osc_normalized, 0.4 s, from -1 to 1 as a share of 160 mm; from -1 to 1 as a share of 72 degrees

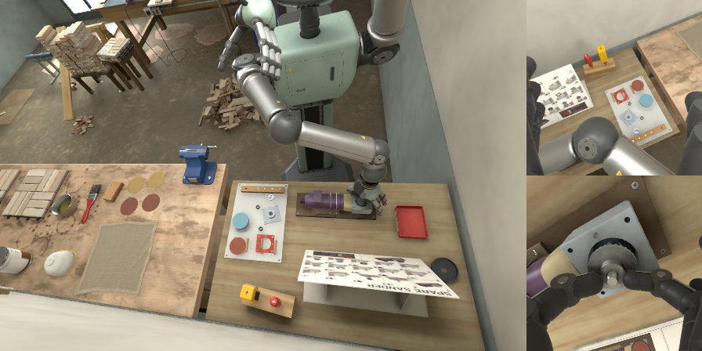R 491 122 81, -1 -2 -100, 57 82 -2, 15, tips 0 -18 130, 23 79 145, 0 15 131, -23 79 145. L 388 -186 707, 69 -39 -61, -58 -80 -15, 126, tips 0 76 145, 23 -74 147, 0 -74 147, -23 -74 147. Base. Camera 901 -93 1087, -50 -15 -85, 5 98 -21

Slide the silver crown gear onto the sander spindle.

[0.003, -0.003, -0.057, 0.000, 0.000, 0.000, 0.99, 0.000, 0.000, 0.000, 0.000, 0.000, 0.000, 0.000, 0.000, 0.000, 0.000, 0.000, 0.000, 0.000, 0.000, 0.000, 0.000, 0.000, 0.000, -1.00, 0.000, 0.000, 0.000, 0.000, 0.000, 0.000, 0.000, 0.000, 0.000, 0.000, 0.000, 0.000, 0.000, 0.000, 0.000]
